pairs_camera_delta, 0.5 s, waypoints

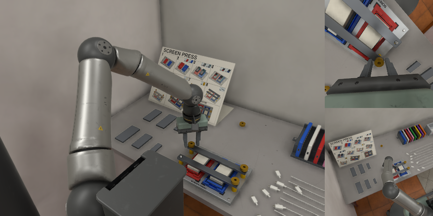R 116 140 1040, 5 83 55, -99 11 -7, 37. Camera 757, -5 -84 -55

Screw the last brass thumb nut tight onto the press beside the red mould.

position x=+3 y=-19 z=-8 rotation rx=-0.6 ry=-1.9 rz=-1.6 grip=-2
